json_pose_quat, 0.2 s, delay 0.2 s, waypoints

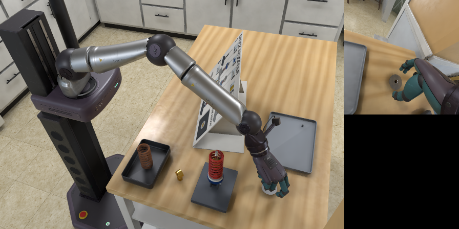R 807 -91 41, 0 0 -100, 85 -53 0, 64, tips 15 7 124, 24 86 125, 7 86 125, -10 40 66, -22 39 59. Base. Camera 761 -677 930, -30 63 -71, 93 36 -7
{"arm": {"position": [0.807, -0.091, 0.041], "rotation": [0.002, 0.875, 0.484, -0.002], "gripper": 0.064, "thumb": [0.015, 0.007, 0.124], "index": [0.024, 0.086, 0.125], "middle": [0.007, 0.086, 0.125], "ring": [-0.010, 0.040, 0.066], "little": [-0.022, 0.039, 0.059]}, "base": [0.000, 0.000, 0.000]}

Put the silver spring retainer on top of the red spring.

{"arm": {"position": [0.807, -0.090, 0.015], "rotation": [0.000, 0.874, 0.486, -0.004], "thumb": [0.016, 0.006, 0.124], "little": [-0.021, 0.039, 0.059]}, "base": [0.000, -0.001, 0.000]}
